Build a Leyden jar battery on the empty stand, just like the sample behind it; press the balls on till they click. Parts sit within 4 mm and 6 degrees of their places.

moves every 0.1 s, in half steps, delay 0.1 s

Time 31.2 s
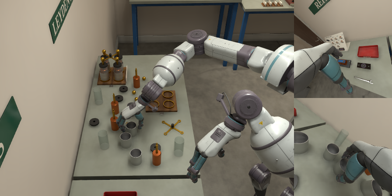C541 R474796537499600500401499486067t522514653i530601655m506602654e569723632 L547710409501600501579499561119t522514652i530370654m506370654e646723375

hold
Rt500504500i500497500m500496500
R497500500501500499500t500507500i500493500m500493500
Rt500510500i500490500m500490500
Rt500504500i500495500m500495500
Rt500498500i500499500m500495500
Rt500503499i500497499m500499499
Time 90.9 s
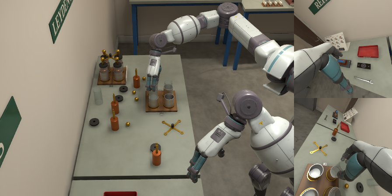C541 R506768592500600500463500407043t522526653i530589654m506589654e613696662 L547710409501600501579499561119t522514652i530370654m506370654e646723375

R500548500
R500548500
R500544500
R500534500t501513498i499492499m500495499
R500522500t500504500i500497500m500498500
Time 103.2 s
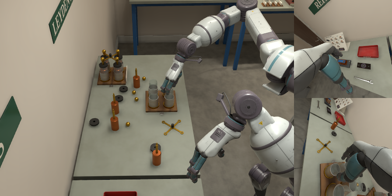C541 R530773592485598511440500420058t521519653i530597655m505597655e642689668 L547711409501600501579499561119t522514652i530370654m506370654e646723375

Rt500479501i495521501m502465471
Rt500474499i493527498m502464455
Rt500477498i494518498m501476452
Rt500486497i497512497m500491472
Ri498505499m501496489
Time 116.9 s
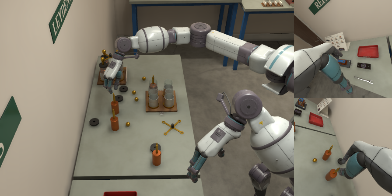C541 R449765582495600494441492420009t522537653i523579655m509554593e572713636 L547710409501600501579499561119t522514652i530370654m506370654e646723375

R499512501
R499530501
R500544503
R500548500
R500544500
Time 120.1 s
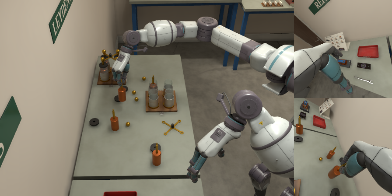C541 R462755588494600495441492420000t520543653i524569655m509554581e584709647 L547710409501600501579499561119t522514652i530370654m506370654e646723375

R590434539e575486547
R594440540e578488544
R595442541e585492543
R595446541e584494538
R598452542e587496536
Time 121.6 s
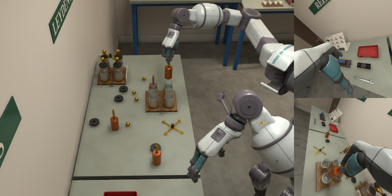C541 R528741616494600494441492420000t521543653i524569655m509556578e650708671 L547710409501600501579499561119t522514652i530370654m506370654e646723375

R500512500
hold
R500502500
R500500500
hold
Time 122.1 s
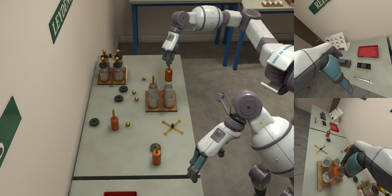C541 R528745616495600494441492420000t521543653i524569655m509556578e650709671 L547710409501600501579499561119t522514652i530370654m506370654e646723375

hold
R501504499
R501510496503500500500
R501514496
R500518497
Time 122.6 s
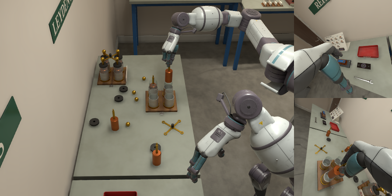C541 R528747616495600495441493420000t521543653i524569655m509556578e650709671 L547710409501600501579499561119t522514652i530370654m506370654e646723375

R500530500
R500544500
R500556500
R501566499
R501568499e503518500
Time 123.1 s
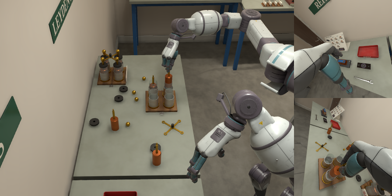C541 R528757616495600495441494420000t521543653i524569655m509556578e651710671 L547710409501600501579499561119t522514652i530370654m506370654e646723375

R500566500e503520500
R500552500e503514500
R500540500t504512497i502490497e500508500
R501522499t501504499i500496499
R500512500t500499500i500500499
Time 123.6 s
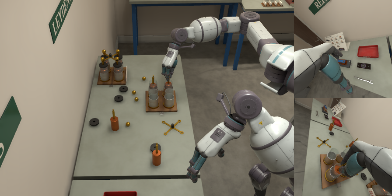C541 R528771616495600495441494420000t522543653i524570655m509556578e651714671 L547710409501600501579499561119t522514652i530370654m506370654e646723375

Ri500500499
Rt500499500
Rt500499500i500501500
Rt500497500i500503500
Rt500493500i499509500m500498503
Rt500495500m500500505
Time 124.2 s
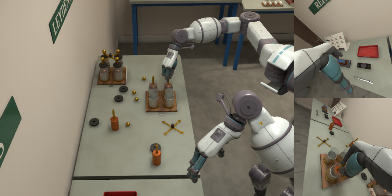C541 R528772616495600495441493420004t521540653i524572655m509556578e651714671 L547710409501600501579499561119t522514652i530370654m506370654e646723375

Rt500498500i499505500m500499510
R500486500t500501500
R500462500m500501505
R496442496m500500503
R490436490m500500503
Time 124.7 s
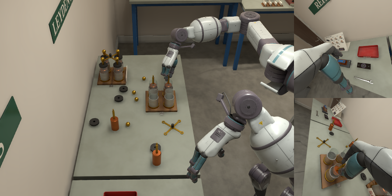C541 R528769616495600495441493420011t521536653i523580655m509554589e651713671 L547711409501600501579499561119t522514652i530370654m506370654e646723375

R471444473m500500503
R444456454m500500502e434490494
R425472436m500500502e410494490
R416482430e398494484
R415490429e400490480
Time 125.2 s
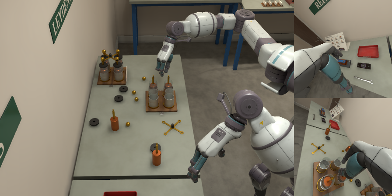C541 R519756607495600495441493420011t521536653i523580655m509554592e639710670 L547710409501600500579499561119t522514652i530370654m506370654e646723375

R417494428e401494475
R418496426499502501500e403498471
R415498426e400502466
R415504429
R414506428
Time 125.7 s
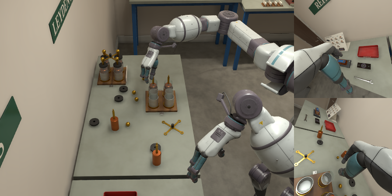C541 R497754588496600495440494420010t521536653i523580655m509554593e613709662 L547710409501600500579499561119t522514652i530370654m506370654e646723375

R415508429
R415508426
R415510429500500503500
R415512429
R415516429
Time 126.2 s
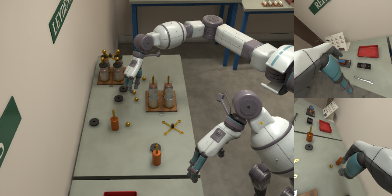C541 R475756570496600495440493420010t521536653i523580655m509554593e588709649 L547710409501600500579499561119t522514652i530370654m506370654e646723375

R415520429
R421524435
R430528442
R450528457e457506455
R469526474e476502473
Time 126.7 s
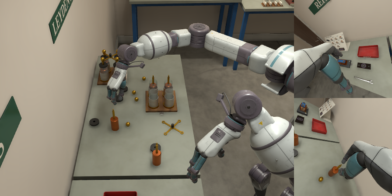C541 R455761552496600494441493420010t521536653i523580655m509554593e568713632 L547711409501600500579499561119t522514652i530370654m506370654e646723375

R485516490e489496488
R496508499499500501500e497498497
R500500503e503498503
Re503502503
hold
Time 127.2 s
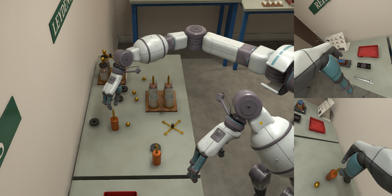C541 R451765549496600494441493420010t521536653i523580655m509554593e565713628 L547710409501600501579499561119t522514652i530370654m506370654e646723375

hold
R499502499
R499516501
R497534503
R497546503
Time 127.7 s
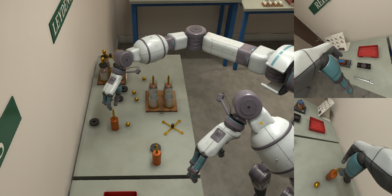C541 R451766549495600494441492420010t521536653i523580655m509554593e565713628 L547710409501600501579499561119t522514652i530370654m506370654e646723375

R500546500
R500540500
R500530500
R500518500
R500508500
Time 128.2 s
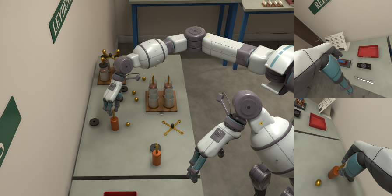C541 R450777549495600494441493420010t521536653i523580655m509554593e564715627 L547710409501600501579499561119t522514652i530370654m506370654e646723375

hold
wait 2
Rt500503500i500497500
Rt500505500i500496500
Rt500505500i500496500
Rt500505500i501496500
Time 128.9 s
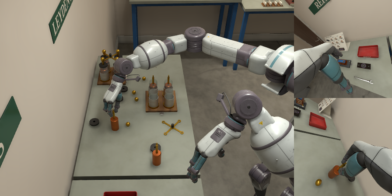C541 R450778549495600494441492420007t521539653i523578655m509554593e564715627 L547710409501600501579499561119t522514652i530370654m506370654e646723375

Rt500504500i501496500
Rt500504500i501496500
Rt500499500i500496500
Rt500503499i500497499
R500500500t501509497i501492497m500500497
Rt501516495i502488495m500499496
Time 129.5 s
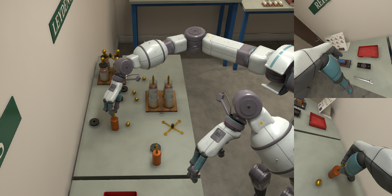C541 R450777549495600494441492420000t521543653i524572655m509554593e564715627 L547710409501600501579499561119t522514652i530370654m506370654e646723375

Ri502487495
Rm500500496
Rt502514496m500500496
Rt503514496m500500496
Rm500500496
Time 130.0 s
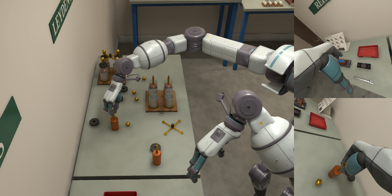C541 R450778549495600494441492420000t520545653i524571654m509554587e564715627 L547710409501600501579499561119t522514652i530370654m506370654e646723375

hold
Rt504514495m500500496
hold
R500498500m500500497
R500496500
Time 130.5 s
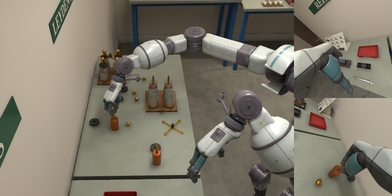C541 R450778549495600494441492420000t520545653i524571654m509554581e564715627 L547710409501600501579499561119t522514652i530370654m506370654e646723375

R501484501m500501498
R507464504
R521444516
R542430532
R560428548
